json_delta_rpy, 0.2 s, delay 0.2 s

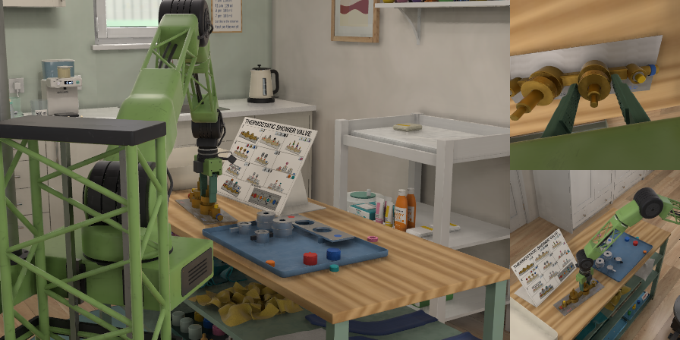R 981 226 51, 0 0 -100, -66 -75 0, 54. Base. Camera -1179 -705 628, 92 33 -20, 34 -94 0

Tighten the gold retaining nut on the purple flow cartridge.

{"arm": {"position": {"x": -0.1, "y": 0.3, "z": 0.1}, "rotation": {"roll": -0.2, "pitch": -0.1, "yaw": 17.3}}}
